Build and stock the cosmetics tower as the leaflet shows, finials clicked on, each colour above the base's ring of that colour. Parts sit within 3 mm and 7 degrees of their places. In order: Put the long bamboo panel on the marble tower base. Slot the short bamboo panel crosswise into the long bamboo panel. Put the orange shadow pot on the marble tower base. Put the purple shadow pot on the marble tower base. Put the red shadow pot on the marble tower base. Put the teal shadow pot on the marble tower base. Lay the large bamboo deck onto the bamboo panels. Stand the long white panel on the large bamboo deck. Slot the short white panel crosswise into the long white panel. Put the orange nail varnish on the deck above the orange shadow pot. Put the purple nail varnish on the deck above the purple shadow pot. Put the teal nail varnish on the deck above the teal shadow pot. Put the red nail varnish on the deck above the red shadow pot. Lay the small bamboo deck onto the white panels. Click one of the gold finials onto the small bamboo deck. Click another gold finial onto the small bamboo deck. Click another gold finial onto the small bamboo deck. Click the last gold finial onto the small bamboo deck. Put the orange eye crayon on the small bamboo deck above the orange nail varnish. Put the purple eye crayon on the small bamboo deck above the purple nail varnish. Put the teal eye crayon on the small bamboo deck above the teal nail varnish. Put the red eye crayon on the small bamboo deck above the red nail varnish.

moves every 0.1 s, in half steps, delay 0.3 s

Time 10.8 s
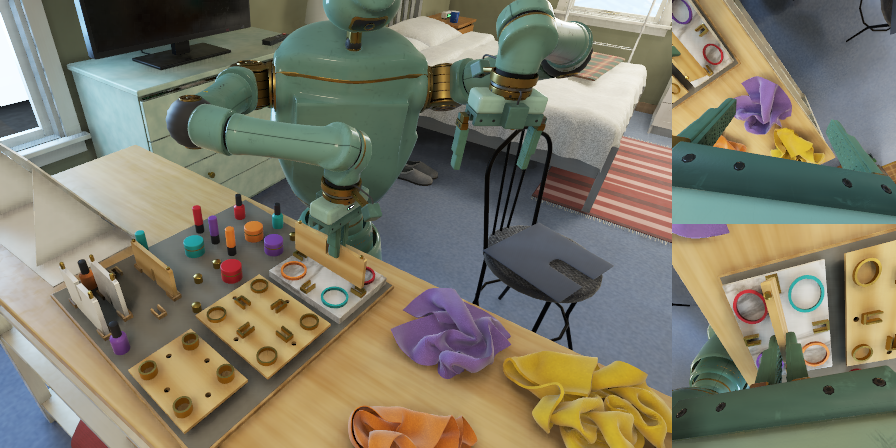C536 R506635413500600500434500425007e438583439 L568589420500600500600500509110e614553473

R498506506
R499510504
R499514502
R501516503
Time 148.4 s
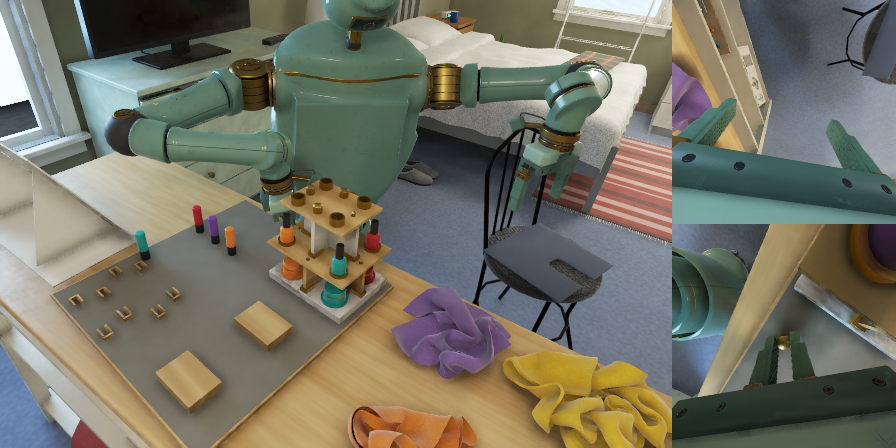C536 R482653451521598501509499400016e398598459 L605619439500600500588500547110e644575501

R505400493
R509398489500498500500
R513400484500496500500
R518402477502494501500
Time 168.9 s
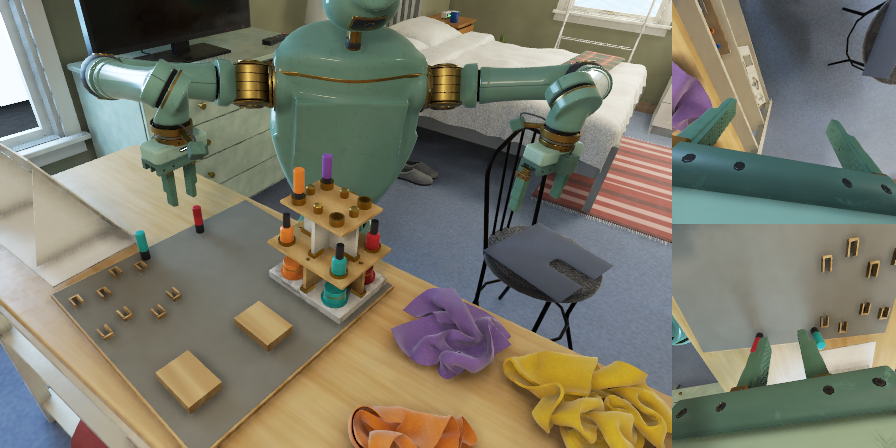C536 R427620431497600502442500418033e382579483 L605618439500600500588500547110e644575501

R449534499498500499500
R461530500498500499500
R471526501498500499500
R482520501498500499500
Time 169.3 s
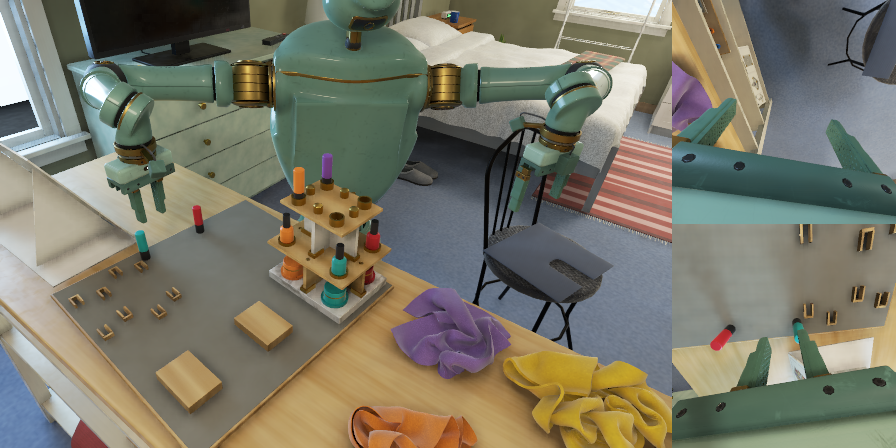C536 R411630431499600501442500418033e377585493 L605618439500600500588500547110e644575501

hold
hold
hold
hold
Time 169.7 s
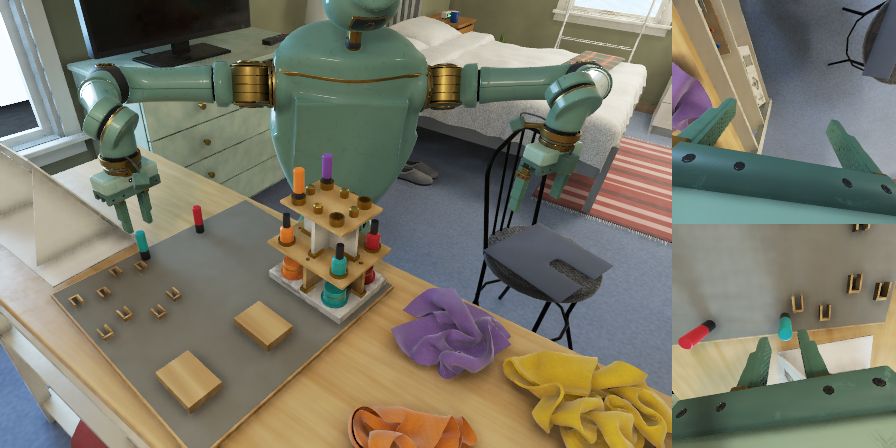C536 R405636431500600500442500418033e376588497 L605618439500600500588500547110e644575501

R500512500
R498528499
R500542500
R500544500
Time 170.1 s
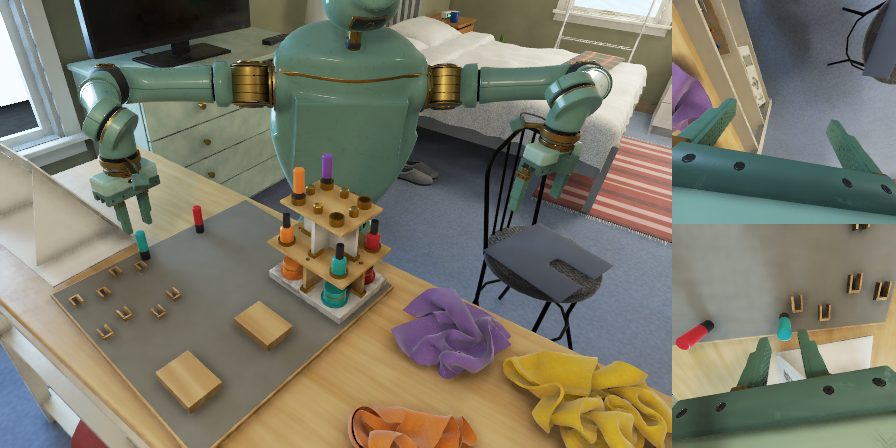C536 R405636430500600499442499418033e376588497 L605618439500600500588500547110e644575501

R499530502
R499512502500500500467
R499504502
R500502500
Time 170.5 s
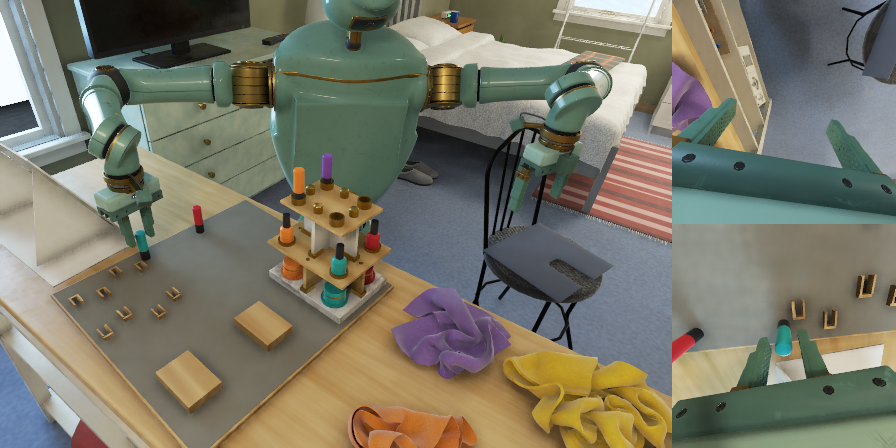C536 R404645430500600500442500418033e376589497 L605618439500600500588500547110e644575501

hold
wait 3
R499480502
R502458501
R512430498
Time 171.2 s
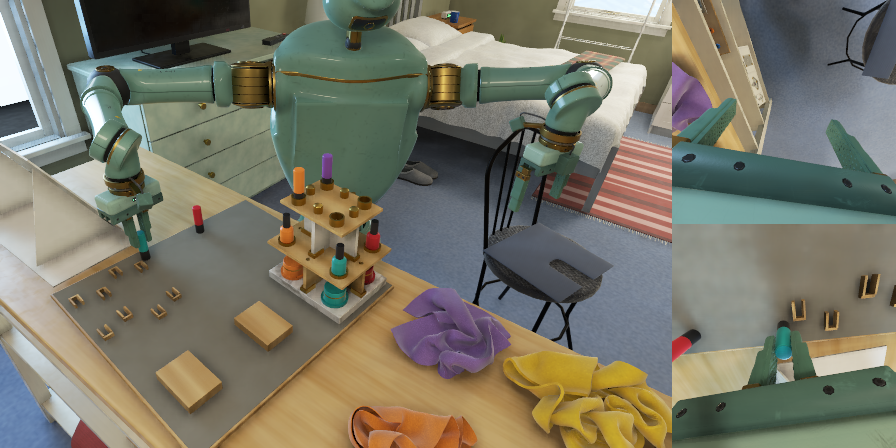C536 R404646430500600499442500418017e376589497 L606618439500600500588500547110e644575501

R524414494
R543412489
R561418483
R573426480e525458443 Le499500502
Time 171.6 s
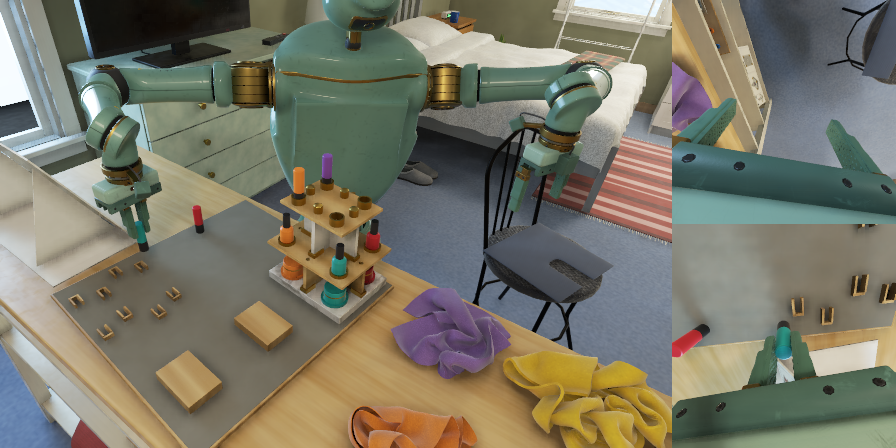C536 R405638430500600499442500418017e376588497 L605618439500600500588500547110e644575501

R580436478e533456440
R584442478e537458440
R587448477e541458441
R590452476e545462441
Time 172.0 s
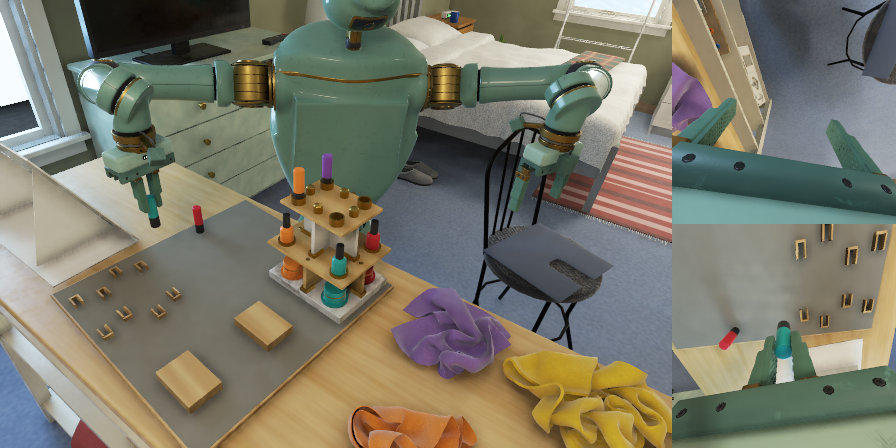C536 R417620427500600500442500418017e380581487 L605618439500600500588500547110e644574501

R591454476
R591456478
R591456476
R592456475
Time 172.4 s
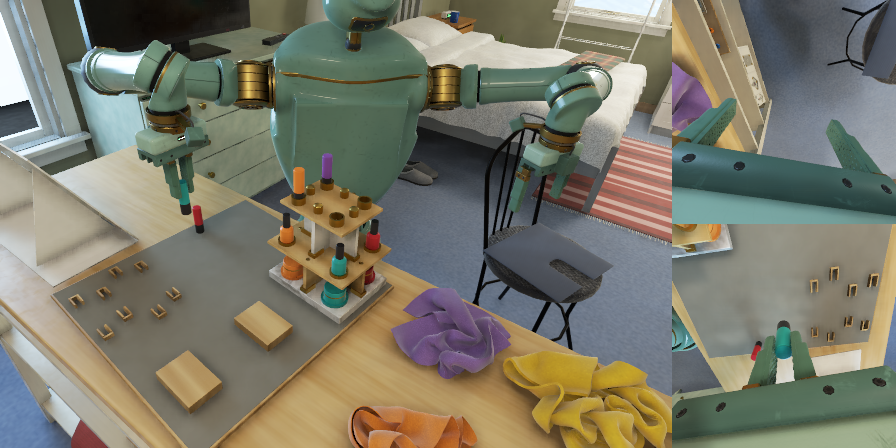C536 R436608422500600500442500418017e389572473 L606618439500600500588500547110e644575500

R592456475
R591456476
R590456476498500499500
R590458476
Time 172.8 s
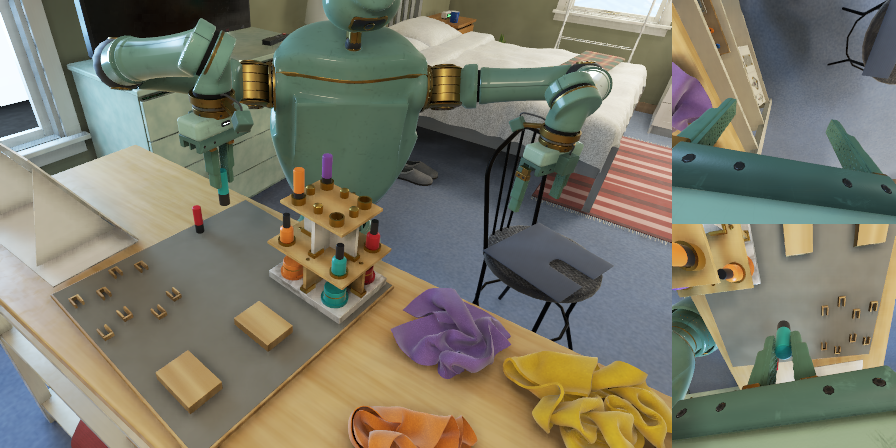C536 R456599416500600500443500418017e403564461 L605618439500600500588500547110e644575500

R592460475
R595466473
R595476473
R592500475
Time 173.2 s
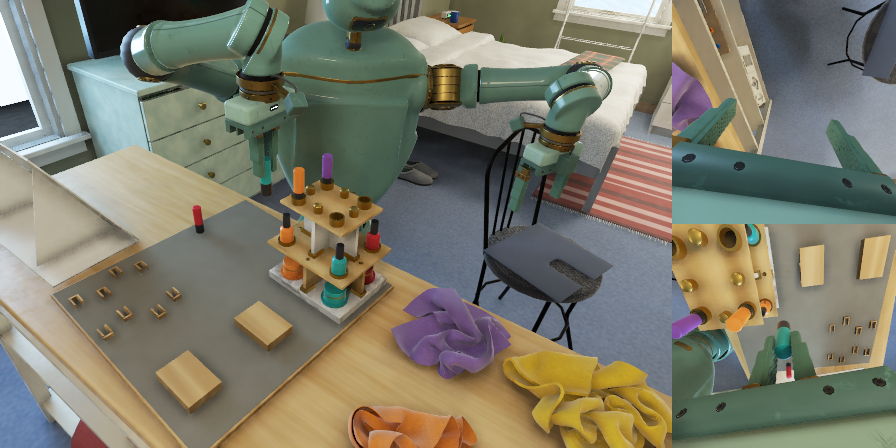C536 R476590411500600500442500418017e421557452 L605618439500600500588500547110e644575500

R583524477
R552542484
R523546492
R505530498
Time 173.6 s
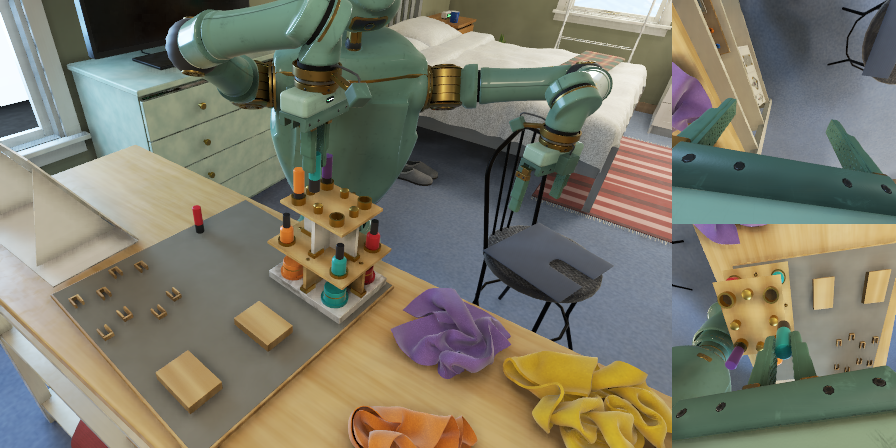C536 R497585406500600501442501418017e443553448 L606618439500600500588500547110e644575500

hold
hold
hold
R498504499
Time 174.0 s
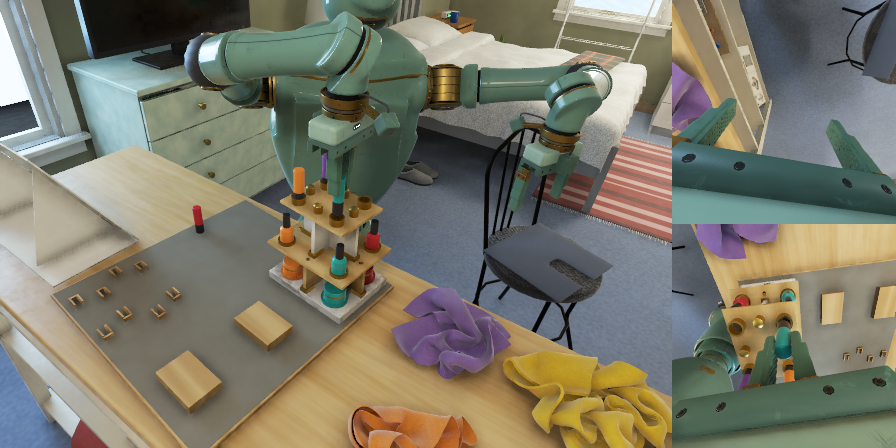C536 R504593403500600500442500418017e448558445 L605618439500600500588500547110e644575500

R498510499
R499510502
R499510502
R499514502
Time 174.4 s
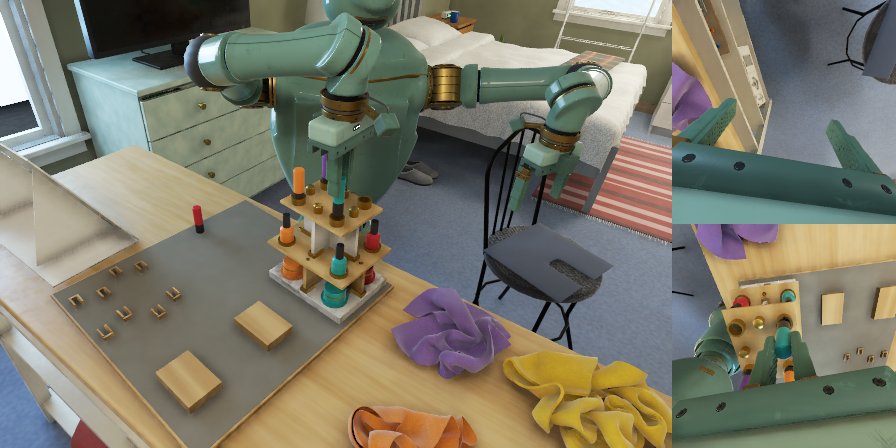C536 R504594403500600500442500418017e448558445 L606618439500600500588500547110e644575501

R502520501
R502514501
hold
R499500502
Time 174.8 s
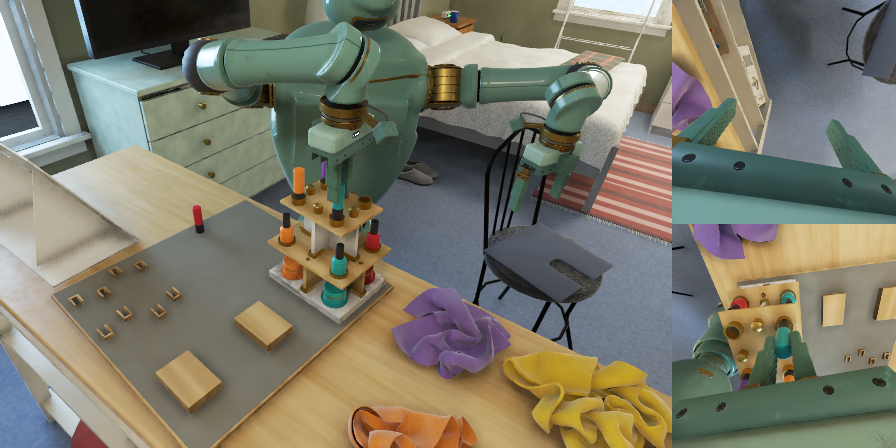C536 R504597403500600500442500418017e447560444 L606618439500600500588500547110e644575501

hold
R499500502500500500516
hold
hold
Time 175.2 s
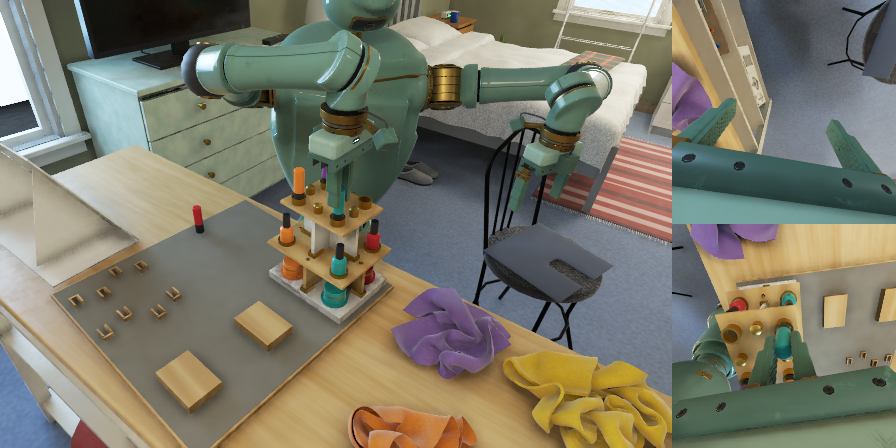C536 R504599403500600500442500418017e447561444 L606618439500600500588500547110e644575501

hold
R499494502
R500478500
R497458501
R484436513500492500500
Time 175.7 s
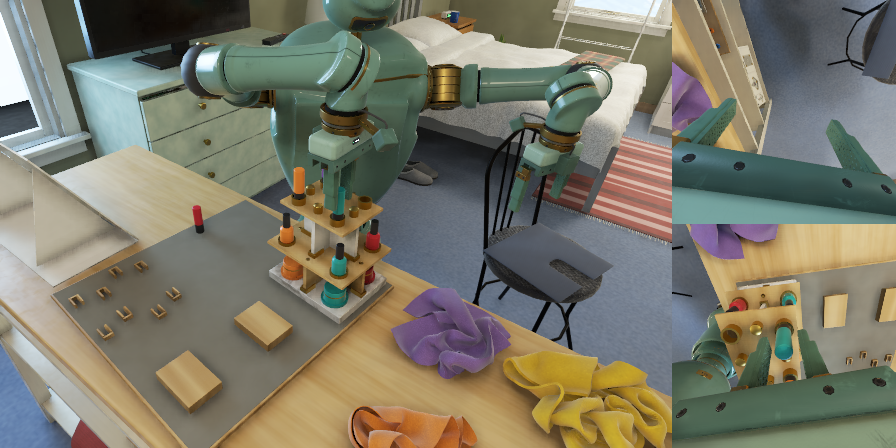C536 R504599403500600500442500418033e446561444 L606618439500600500588500547110e644575501

R465424527499484497500
R442446541500474496500
R425480552500466494500e403502517
R416506554501462492500
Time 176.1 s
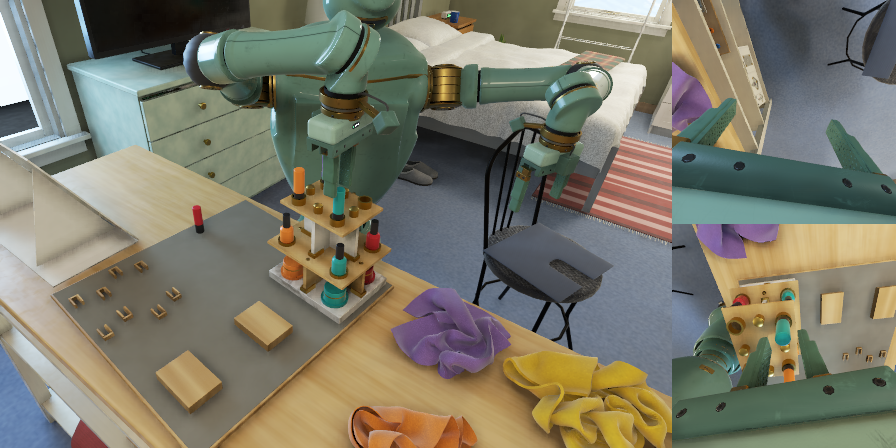C536 R503591404500600500444500417033e447556446 L606619439500600500588500547110e644575501

R415522556503462493500
R416530559502462494500
R417534561502462494500
R418536560502462494500
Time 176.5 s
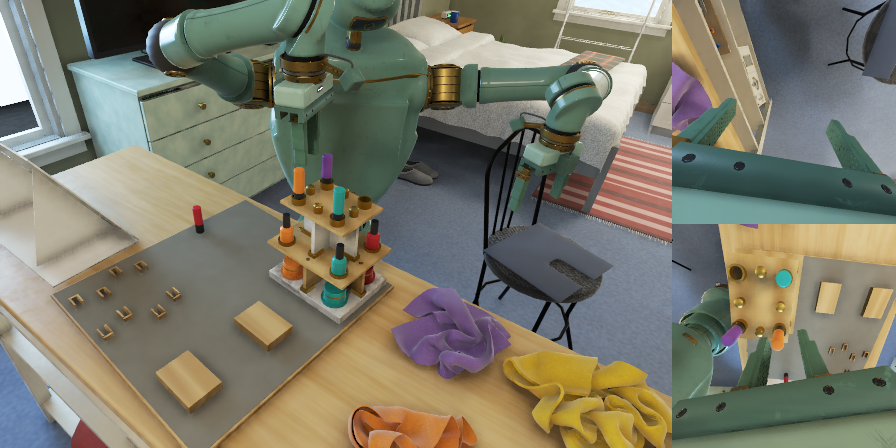C536 R488584414505600499465501406033e428554451 L605618439500600500588500547110e644575501

R418536560502462494500
R416536559502462494500
R416536559503462493500
R416538559501462492500
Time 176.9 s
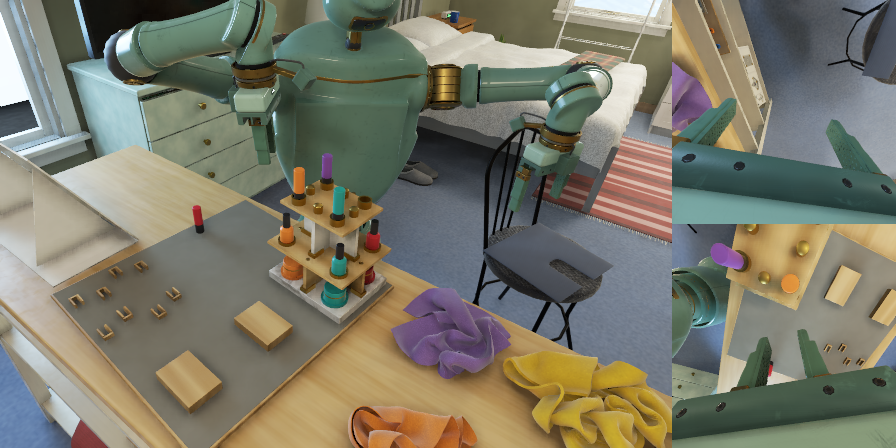C536 R471591426510600501493502400033e406562459 L606618439500600500588500547110e644575501

R418542560500462494500
R419548558502462494500
R421556557502464494500
R428570551501468496500
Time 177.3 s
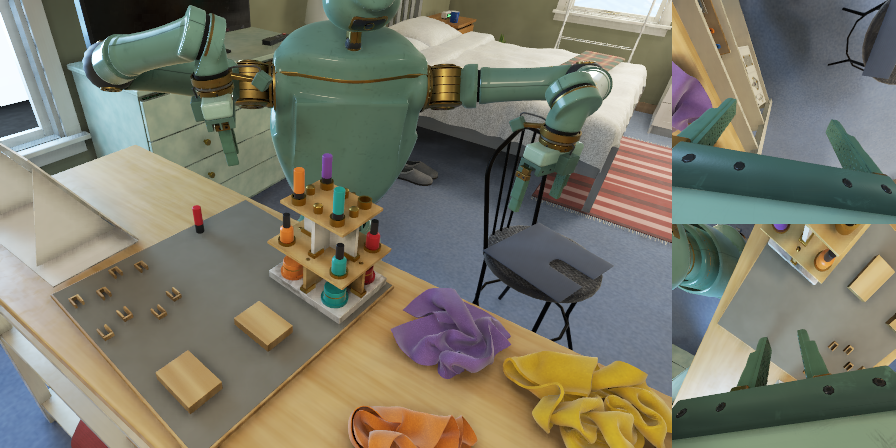C536 R453599438515599504521501402033e389571474 L605618439500600500588500547110e644575501

R436580546501470496500
R451592536501476496500
R464596526501484498500
R479584515500492500500
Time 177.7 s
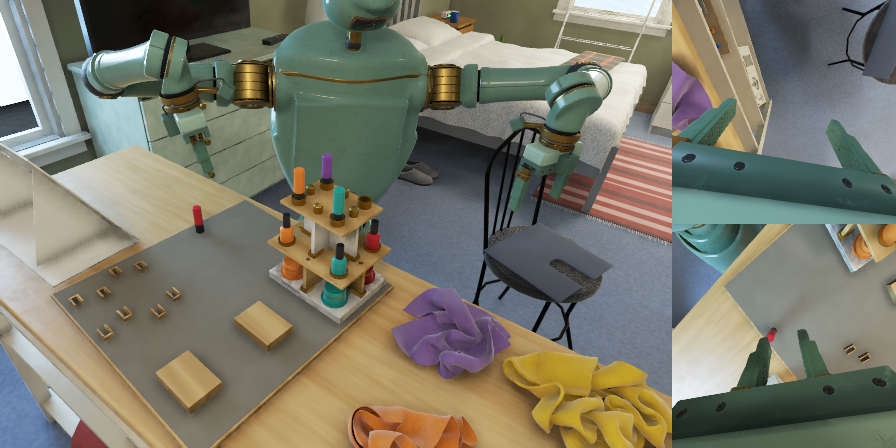C536 R436612450517598508546500411033e377582492 L605618439500600500588500547110e644575501

R491562507
R499534504
R499510502500498500500
hold
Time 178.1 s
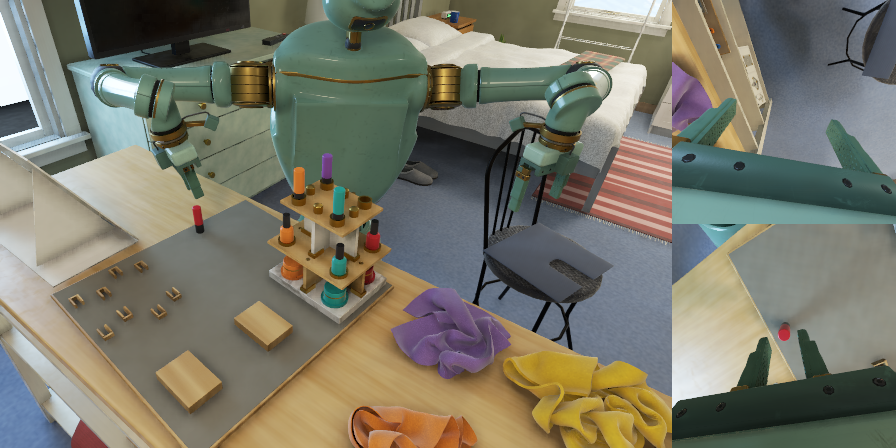C536 R428631455518598511557499418033e374590505 L605618439500600500588500547110e644575501

hold
R500512500
R500528500
R499542502
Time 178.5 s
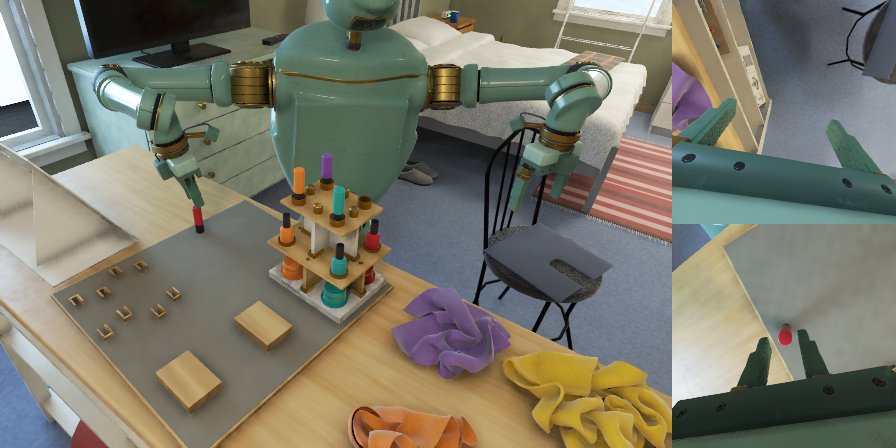C536 R428636456518598511558499418033e374591506 L605618439500600500588500547110e644575501

R499546502
R499534502
R500514500500502500467
R500504500
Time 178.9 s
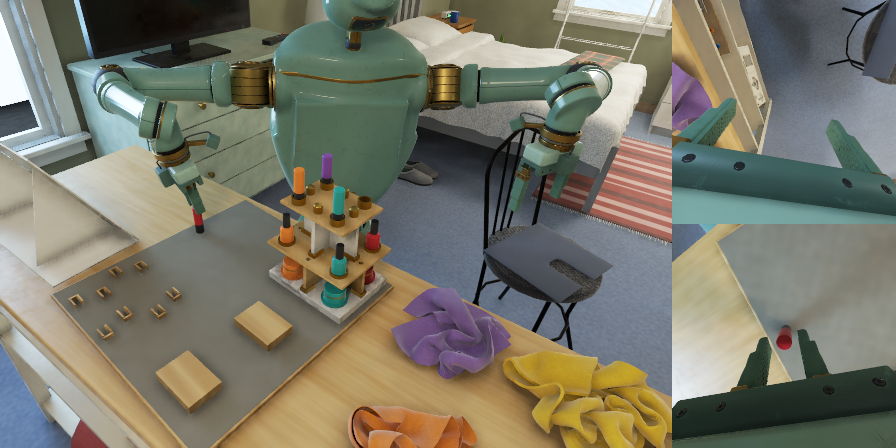C536 R427641455518598512558499418033e374591507 L605618439500600500588500547110e644575501

hold
hold
R499482502
R500458500
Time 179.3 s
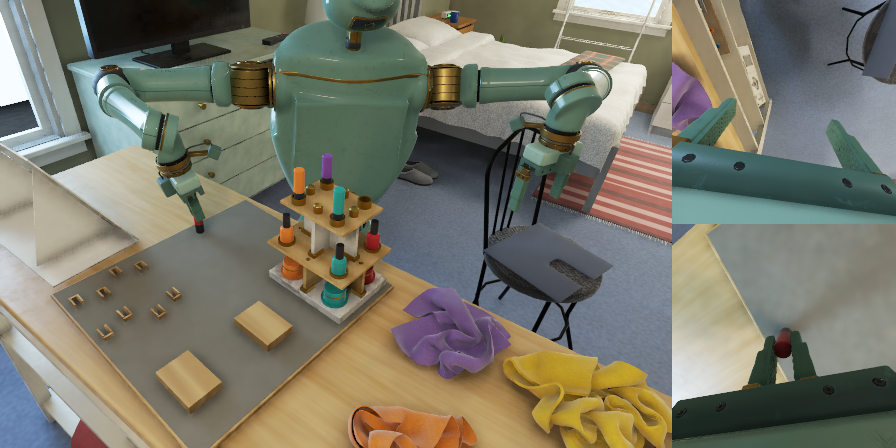C536 R427646455517598512557500418017e374592507 L605618439500600500588500547110e644575501

R504428500
R507408499
R515400495500502500500
R523400490502504501500
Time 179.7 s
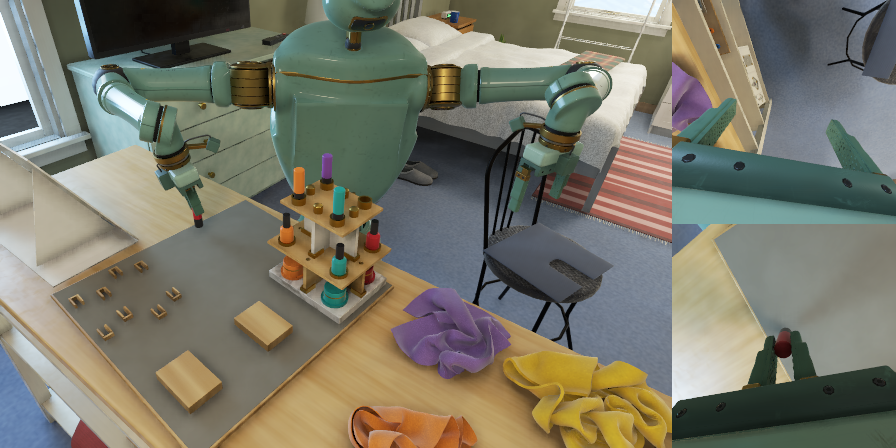C536 R427640455518598511557499418017e374591507 L605618439500600500588500547110e644575501

R534402486502506501500
R546406482501508498500
R557414477501510498500
R565422472500510500500
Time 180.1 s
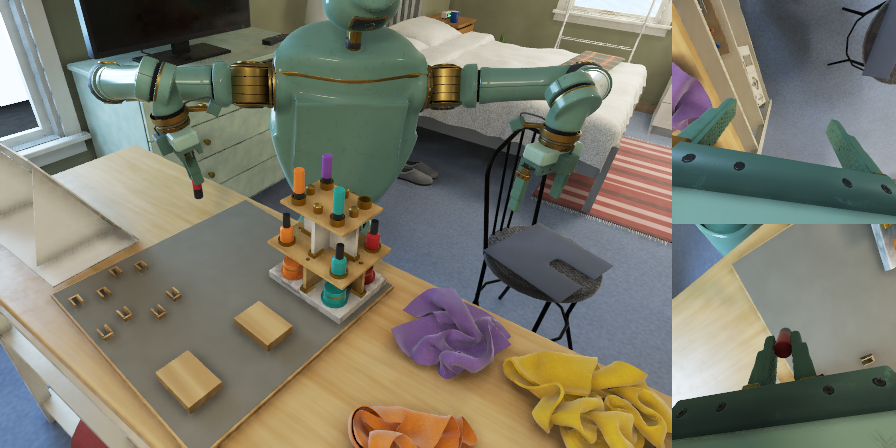C536 R431619454518598511555499417017e375588501 L605618439500600500588500547110e644575501

R575430470500512500500e542436433
R583438466500514500500e547432437
R586448463500514500500
R590456463501514498500
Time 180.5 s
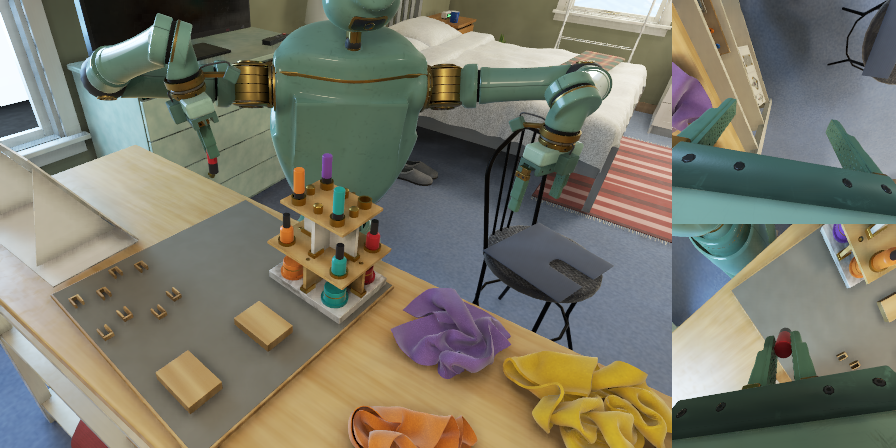C536 R444601449519598510549499413017e380579485 L605618439500600500588500547110e644575500

R591460461499516497500
R593462462499516497500
R593462462498516499500
R593462462498516499500
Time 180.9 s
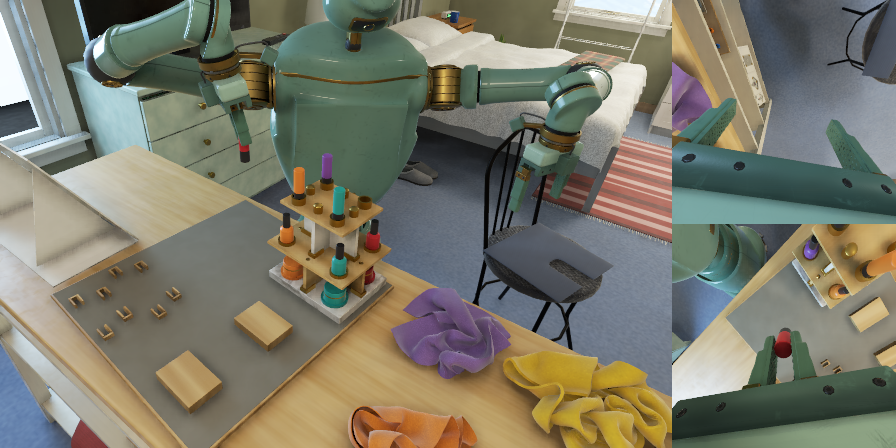C536 R462590441519598509540500408017e392567471 L605618439500600500588500547110e644575500

R594462460498516499500
R594464460499516497500
R596470461499516497500
R596478459498516499500
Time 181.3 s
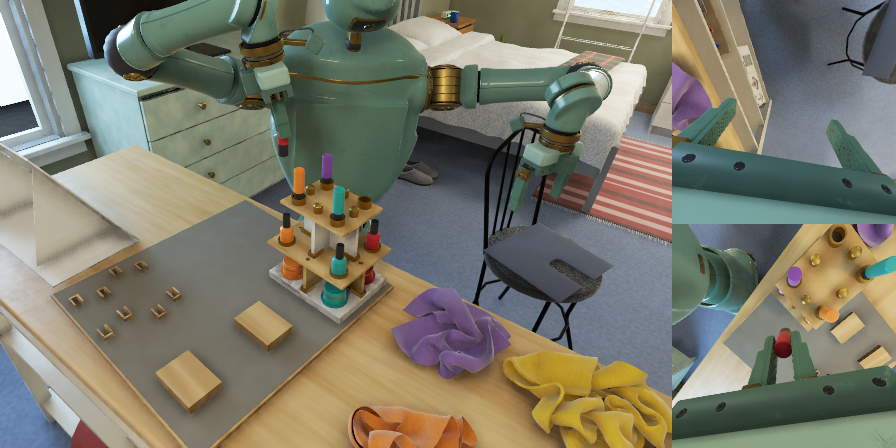C536 R482582433520598506529500404017e409559459 L606618439500600500588500547110e644575500

R596496459498516499500
R593516462498516499500
R575548468498514499500
R555572477498510499500
